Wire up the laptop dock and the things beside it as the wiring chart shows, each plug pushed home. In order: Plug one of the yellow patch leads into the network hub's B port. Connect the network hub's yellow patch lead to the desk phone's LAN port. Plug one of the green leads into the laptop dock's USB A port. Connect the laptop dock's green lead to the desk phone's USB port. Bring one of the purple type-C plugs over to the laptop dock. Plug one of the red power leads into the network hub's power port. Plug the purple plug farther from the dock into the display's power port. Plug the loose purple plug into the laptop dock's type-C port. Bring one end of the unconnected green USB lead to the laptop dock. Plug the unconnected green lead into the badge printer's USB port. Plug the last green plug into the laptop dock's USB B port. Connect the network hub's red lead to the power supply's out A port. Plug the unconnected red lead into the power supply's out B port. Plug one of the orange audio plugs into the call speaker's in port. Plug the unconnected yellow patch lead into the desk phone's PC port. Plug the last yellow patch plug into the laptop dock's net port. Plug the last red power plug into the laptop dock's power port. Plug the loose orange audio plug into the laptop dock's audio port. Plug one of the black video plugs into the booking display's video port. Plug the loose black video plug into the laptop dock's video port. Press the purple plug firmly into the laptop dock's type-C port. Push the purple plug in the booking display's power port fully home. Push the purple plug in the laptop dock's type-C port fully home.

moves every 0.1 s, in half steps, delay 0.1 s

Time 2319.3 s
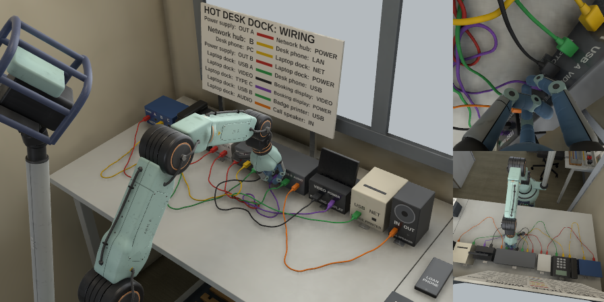C535 R517782606518596520562473573014t500528602i508499646m492500646e451695531

Ri495519502m501515502
Ri495521501m501519501
R509500508
R513500511
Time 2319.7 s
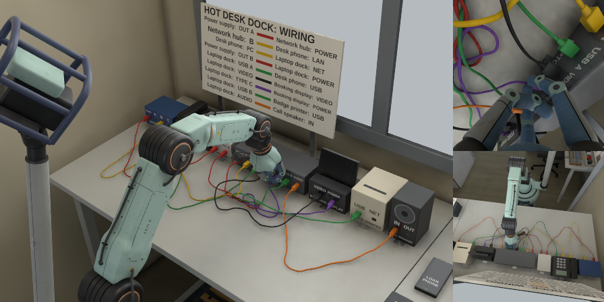C535 R516783605518596520562473574014t500528602i508502647m491504646e451695531

R514502513
R515502514i499504501m501502502
Ri498506501m502503503
Ri497510502m502507504
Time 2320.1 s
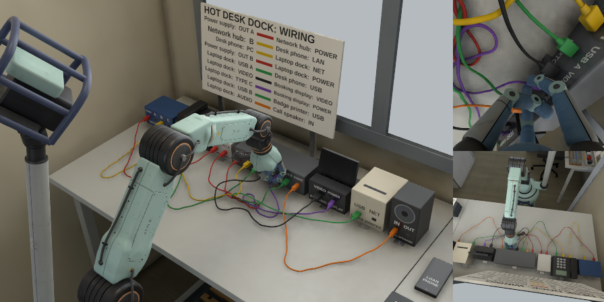C535 R517782606518596520562473574014t500528602i508498646m491500645e452696532

Ri495519502m502515504
Ri495521502m500522503
Ri495521502m498525502
hold
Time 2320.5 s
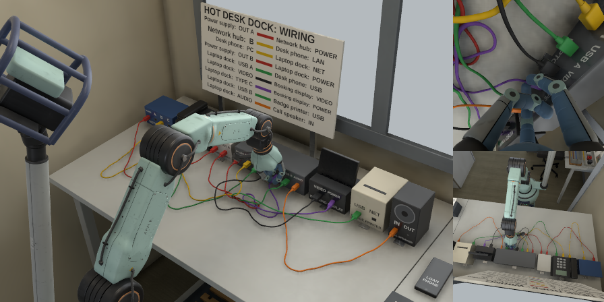C535 R517783606518596520562473574014t500528602i509499647m492500647e452696532

R511502510
R502502499i497507500m503488497
R494502490i496513501m506477494
R491504484i494517500
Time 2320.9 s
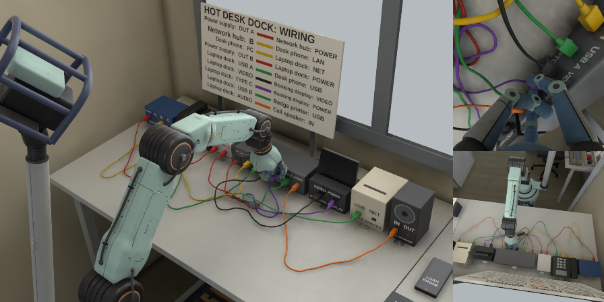C535 R517783606518596520562473574020t500528602i509501647m488512649e451695531

R489502485i492517499m505489495
R495502491t500500501i491512498
Ri490504497m502496498
Ri490495496
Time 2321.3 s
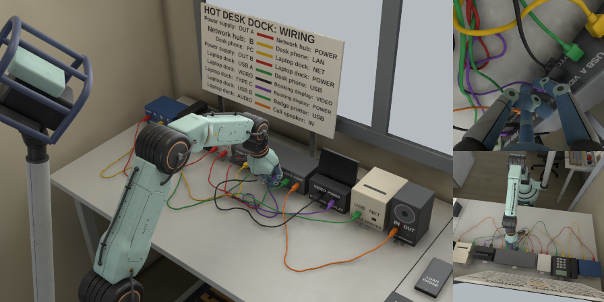C535 R514783603518596521562473574018t500528602i508512648m492498645e450693529

Ri490488495
R500500500500500500500i490482492
Rt500500499i491479490
Ri495480491
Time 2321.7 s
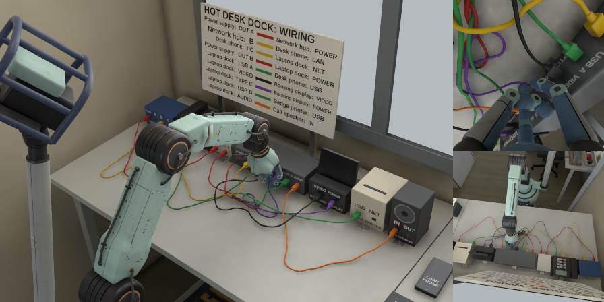C535 R515783604518596521562472574016t500528603i505507647m490495644e450693529

Ri499494498
Ri500503501
Rt500500501i502508502m502504500
Ri510511502m494511501
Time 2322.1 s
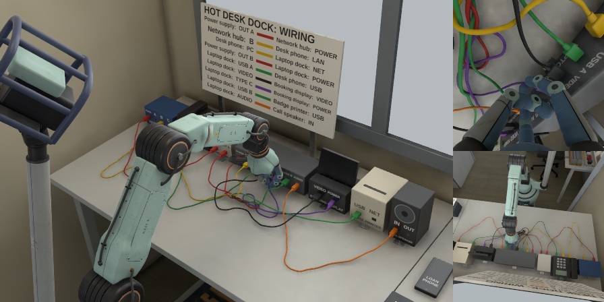C535 R515783603518596521562473574014t500528602i507499646m490497645e450693529

Ri510510501m494511501
hold
Rm497504501
hold
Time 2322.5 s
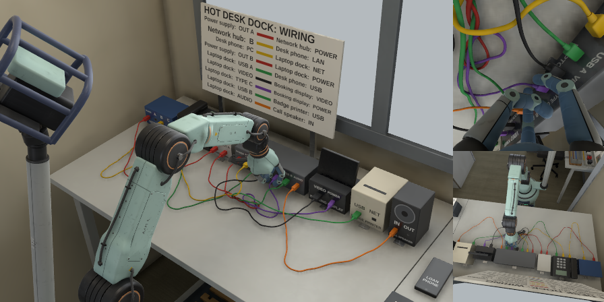C535 R515783603518596521562473574026t500528603i516509647m485508646e450693529

Rt500500499m499501500
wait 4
R499482498
R499464494
R498456480502500499500
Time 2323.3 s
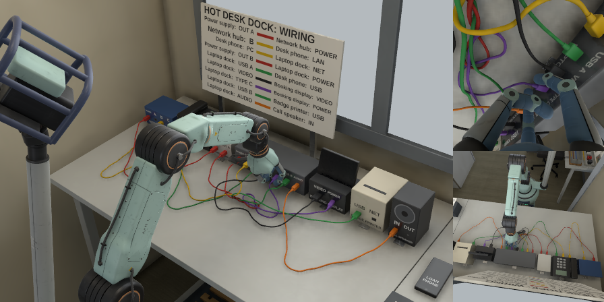C535 R514782603518596521562472574028t500528602i517509647m484509646e449693529

R504458467
R519466457
R535480452500500500500
R549490449502500499500
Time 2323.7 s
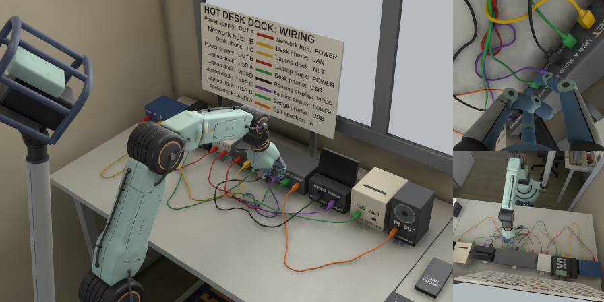C535 R516773597519596522562471573028t500528602i517509647m484509646e446688523

R558496448
R562500448
R565500448502502499500
R562500448
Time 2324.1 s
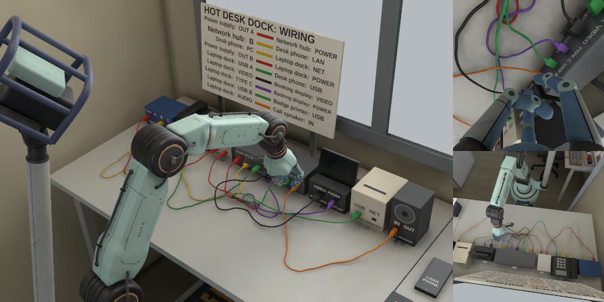C535 R528771585519595523561470573028t500528602i517509647m484509646e450688520

R560500449
R557500451501500497500
R558504452
R553514467
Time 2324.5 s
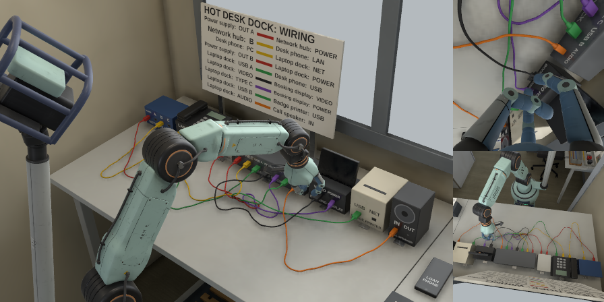C535 R541771574520595524562469572028t500528602i517509647m484509646e455690518

R550524482
R537532499502502499500
R521534509
R508520509501500497500
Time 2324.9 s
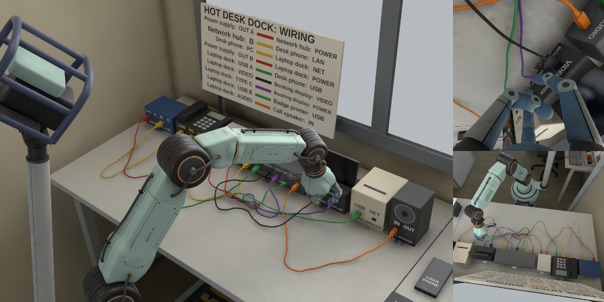C535 R552776569520595525562468572028t500528602i517509647m483509646e463695519

R502506503
hold
hold
hold
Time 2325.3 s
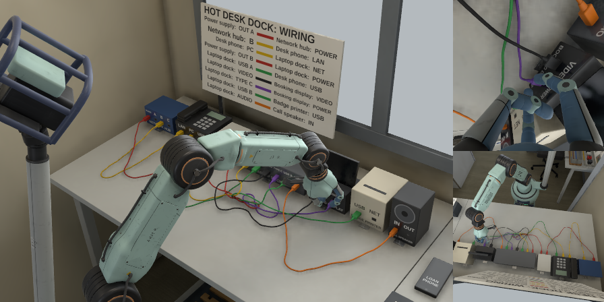C535 R553778570521595525562467572028t500528602i517509647m483509646e464696519

hold
R502502499
R503506498
R504510500
R502510499
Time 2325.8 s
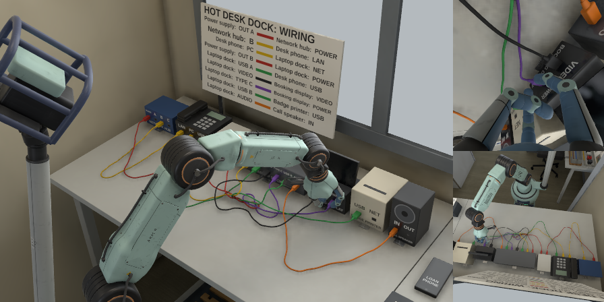C535 R553779570521594525562467572028t500528602i517509647m483509646e464697519

R500510500
R500510500
R498510501
R498506501
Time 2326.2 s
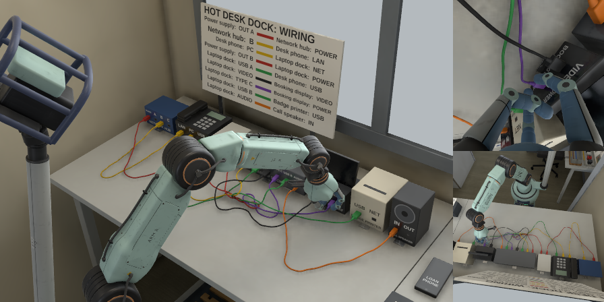C535 R554782570521594525562467572028t500528602i517509647m483509646e465697520

R500504500
hold
hold
hold
